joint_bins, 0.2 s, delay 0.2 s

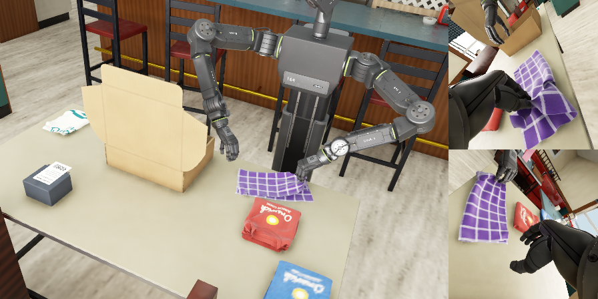R joints 111 45 -147 105 -37 9 113, 499 -174 133, 14 0 -99, 34 94 5, 44, tips 13 11 104, 18 68 106, 3 67 105, -11 68 102, -23 70 92. L joints 76 55 -119 119 36 -20 32, 396 108 66, 5 -9 -99, -47 88 -11, 0, tips 12 -32 106, 18 -42 105, 2 -40 106, -11 -38 102, -23 -40 92. Torso joints 787. Base. Camera 1671 240 1031, -77 -28 -58, -40 91 9

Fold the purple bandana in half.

128 128 128 128 128 128 128 139 128 128 128 128 128 128 128 128 128 128 128 128 128 128 128 127 128 128 127 127 129 128 0 128 128 128 128 128 128 128 128 128 128 128 128 128 128 128 128 128 128 128
